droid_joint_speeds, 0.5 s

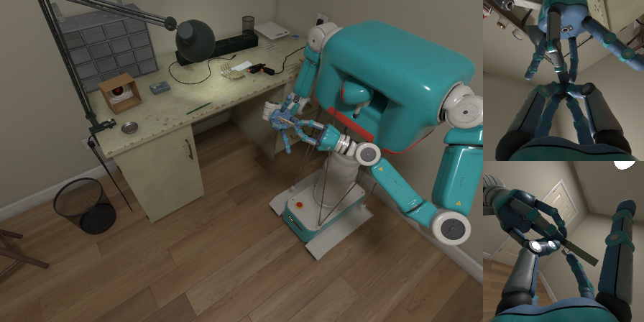R joints 6 6 -15 119 104 -40 14, 404 -42 981, 37 81 45, 91 -42 1, 18, tips 0 -16 123, 90 0 114, 0 15 123, -91 0 113. L joints 35 37 -47 134 7 -27 49, 397 -14 995, 49 -87 10, -4 -14 -99, 3, tips 0 8 122, 6 0 122, 0 -9 123, -5 0 123. Torso joints 359. Camera 881 372 1540, -37 -52 -77, -82 57 1

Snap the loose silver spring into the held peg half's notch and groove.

[0.23, 0.08, 0.10, -0.30, 0.42, -0.43, 0.01, 0.87, 0.000, 0.003, 0.001, 0.001, 0.000, -0.002, 0.000, 0.000, 0.000, 0.000, 0.000, 0.000, 0.00, 0.00, 0.00, 0.00, 0.00, 0.00, 0.00, 1.00, 0.000, 0.000, 0.000, 0.000, 0.000, 0.000, 0.000, 0.000, 0.000, 0.000, 0.000, 0.000, 0.000]
